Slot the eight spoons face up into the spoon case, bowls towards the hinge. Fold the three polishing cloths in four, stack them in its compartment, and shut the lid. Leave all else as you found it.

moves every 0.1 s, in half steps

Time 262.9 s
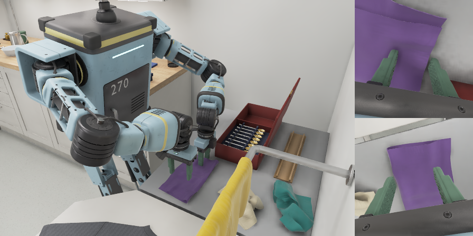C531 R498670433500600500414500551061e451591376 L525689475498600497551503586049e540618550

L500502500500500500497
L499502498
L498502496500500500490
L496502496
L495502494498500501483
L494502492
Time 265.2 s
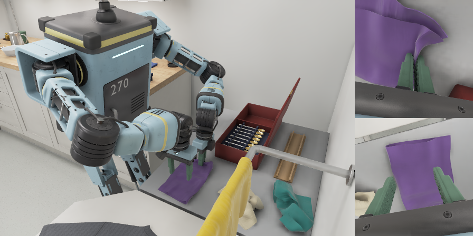C531 R498670433500600500414500551061e451591376 L522689470494599489551512585004e539620550

L500498500504500498500
L500492500505500497500
L500488500505500497500
L500484500507500496500e507486483
L500482500509500496500
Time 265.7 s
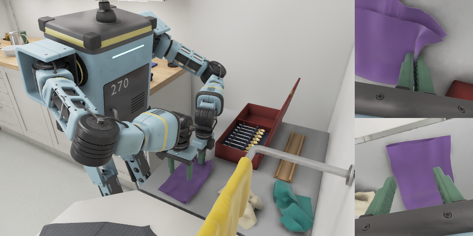C531 R498670433500600500414500551061e451591376 L522687470496600494551507586004e540618547

L502482499509500496500
L500486500507500496500
L500490500504500496500
L500494500
L500498500502500499500
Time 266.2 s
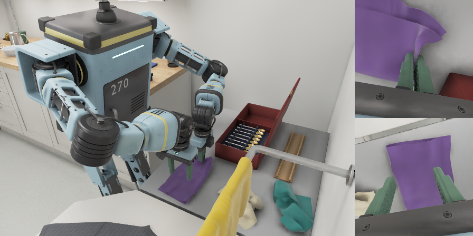C531 R498670433500600500414500551061e451591376 L522683470500600499551500586004e540616544

hold
hold
hold
L500496500
L500492500
L501486502
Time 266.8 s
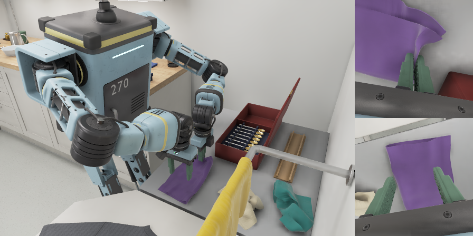C531 R498670433500600500414500551061e451591376 L522682470500600500551500586004e541616544

L502480504
L502472504
L501468502
L501468502
L500468504
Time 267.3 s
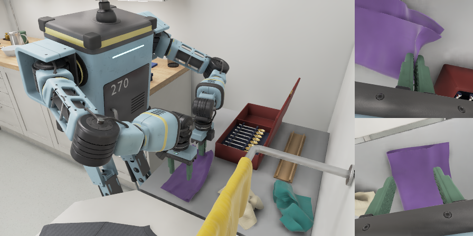C531 R498670433500600500414500551061e451591376 L522675471500600500551500586004e542613545

L502468504
L502468504
L499472503
L499476503
L501484502
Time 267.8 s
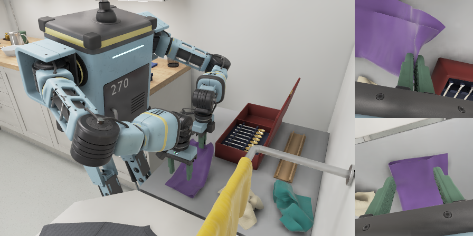C531 R498670433500600500414500551061e451591376 L523667472500600500551500586004e544610546

L502490499
hold
L500498500
hold
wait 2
L501496502
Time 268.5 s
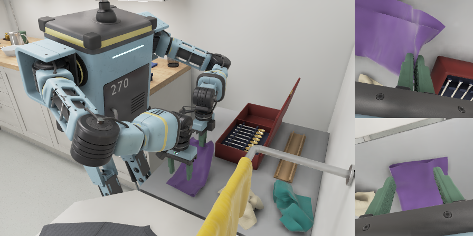C531 R498670433500600500414500551061e451591376 L523665472500600500551500586004e544609546

L499490503
L500482504e506486504
L501476506e506482504
L501468506e507482505
L502460508
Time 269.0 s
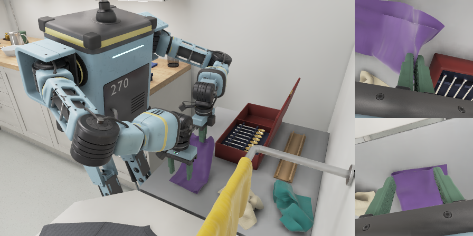C531 R499670433500600500414500551061e451591376 L523660473500600500551500586004e545605547

L501456511
L501450511
L502448513
L504448513
L505450515
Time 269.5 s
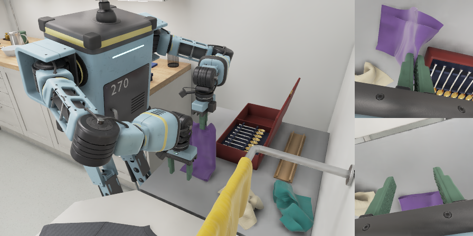C531 R498670433500600500414500551061e451591376 L523646477500600500551500586004e547599549

L507450519
L510454524
L514454524
L516454528
L520454530e504466531
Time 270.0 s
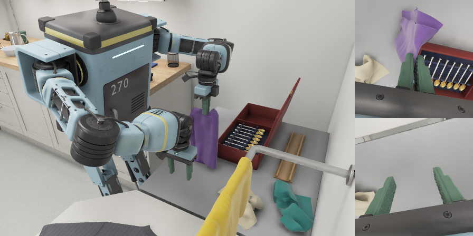C531 R498670433500600500414500551061e451591376 L526633483500600500551500586004e549593555

L521456532e504450536
L521458532e503450537
L521460532
L523466533
L529470535
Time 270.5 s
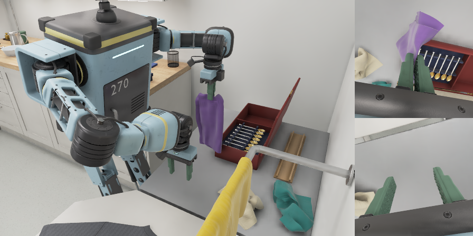C531 R498670433500600500414500551061e451591376 L532622492500600500551500586004e549583565

L533476535
L536484536
L538490537
L541492538
L542496539
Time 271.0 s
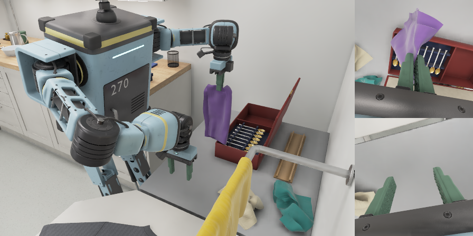C531 R498670433500600500414500551061e451591376 L541617501500600500551500586004e546581577

L542496539
L542496539
L542496539
L542496539
L543498537
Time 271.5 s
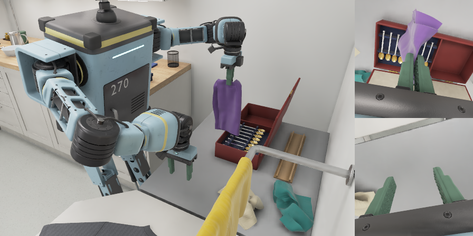C531 R498670433500600500414500551061e451591376 L553616513500600500552500586004e542580587

L544498538
L542496539e487490527
L542496539
L542496539500500500500
L541496538
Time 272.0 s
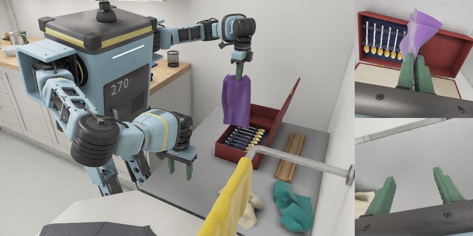C531 R498670433500600500414500551061e451591376 L566615525500600500552500586004e539579594

L543498537
L542498535
L542500535
L541500533
L542502530
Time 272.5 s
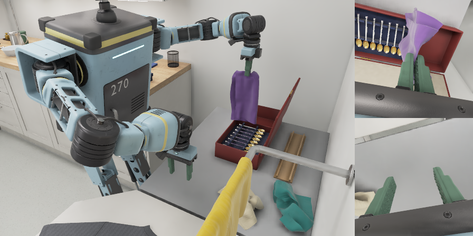C531 R498670433500600500414500551061e451591376 L577615535500600500552500586004e537579597

L541502529
L540504527
L540504527
L540504527
L540504527
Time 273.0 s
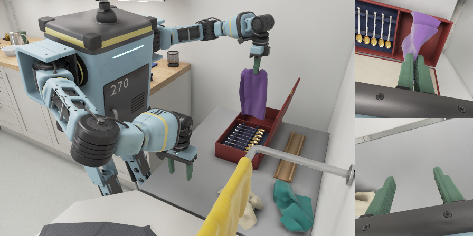C531 R498670433500600500414500551061e451591376 L589616543500600500551500586004e537579596

L540504527
L538504528
L538504528e504492491
L540504527
L537502524
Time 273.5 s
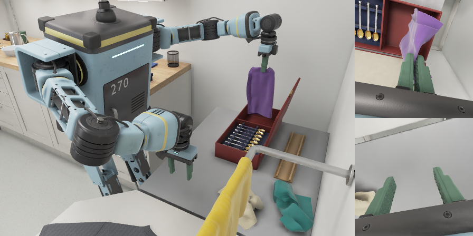C531 R499670433501600500414501551061e451590377 L600616550500600500551500586004e539578594

L531506522
L528502520
L522502513
L515502508
L510500506
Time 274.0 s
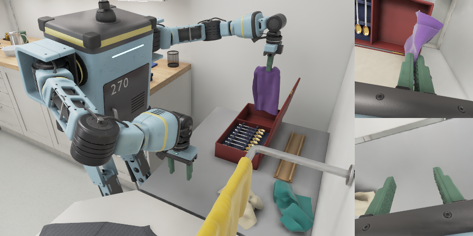C531 R498670433500600500414500551061e451591377 L606618555500600500552500586004e540578591

hold
L501500502
hold
hold
hold
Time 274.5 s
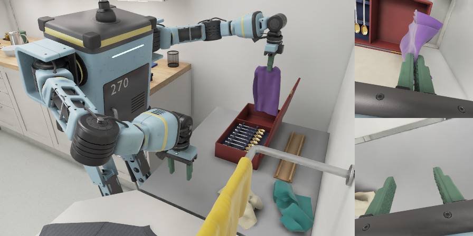C531 R498670433500600500414500551061e451591377 L607617556500600500552500586004e541578591

hold
hold
hold
L501502502500498500500
L501502506
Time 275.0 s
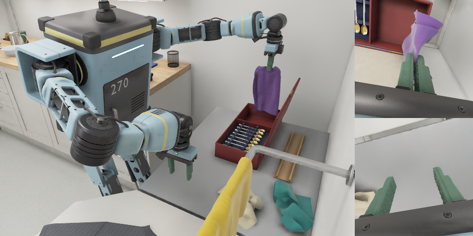C531 R498670433500600500414500551061e451591377 L607618556500600500551500586004e541578591

L503506510500496500500
L503508514500492500500
L503510519500490500500
L504510522500490500500
L506512521500490500500
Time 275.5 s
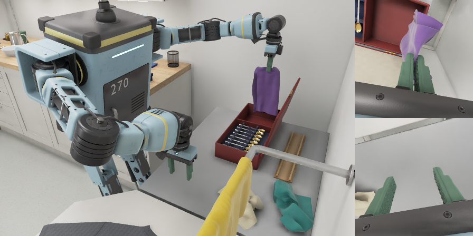C531 R498670433500600500414500551061e451591377 L608620560500600500545500589004e540579592

L505512520500490500500
L504514516500490500500
L502518513500492500500
L500522509
L499522503500498500500
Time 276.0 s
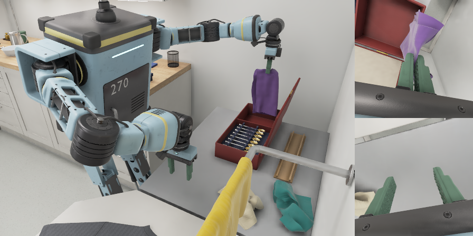C531 R498670433500600500414500551061e451591377 L609624564500600500538500593004e539580594

L496522497
L495522494
L492522488
L488522481
L486520476500502500500
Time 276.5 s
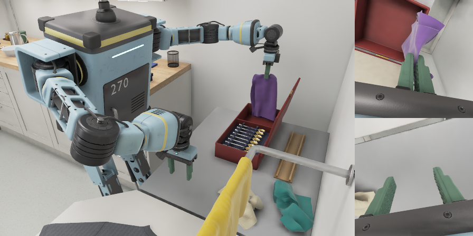C531 R498670433500600500414500551061e451591377 L607631562500600500537500593004e538583595

L484516472498504501500
L480516470
L480518470500502500500
L482520473500502500500
L484520472500504500500e500500500
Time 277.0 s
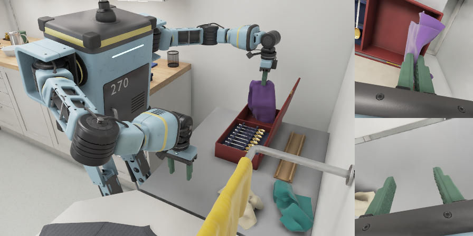C531 R498670433500600500414500551061e451591377 L602636554500600500540500592004e538585595

L485522474
L486524476500504500500
L487528478
L487528478500504500500
L487528478
